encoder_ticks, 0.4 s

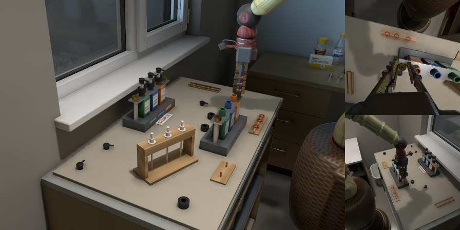R joints -14 -4 27 111 0 46 156, 456 104 158, 0 0 -100, -61 79 0, 29. Torso joints 167. Base. Camera -242 1075 655, 66 -59 -47, -66 -75 3
1891,1998,2356,3309,2046,2576,3826,29,167,0,0,2048

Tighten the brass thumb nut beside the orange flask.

1899,2005,2356,3300,2051,2580,3226,29,167,0,0,2048
